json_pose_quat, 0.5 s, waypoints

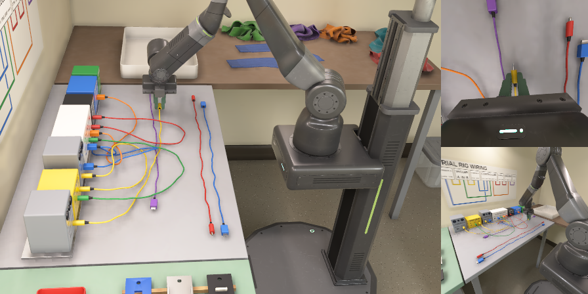R 548 -250 832, 0 -26 -97, -100 0 0, 12. Base. Camera 564 1259 1689, -13 -82 -56, -99 11 6
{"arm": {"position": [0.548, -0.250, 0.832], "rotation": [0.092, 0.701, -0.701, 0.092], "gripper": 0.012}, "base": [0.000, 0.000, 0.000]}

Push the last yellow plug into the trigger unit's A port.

{"arm": {"position": [0.583, -0.142, 0.885], "rotation": [0.079, 0.796, -0.591, 0.105], "gripper": 0.000}}
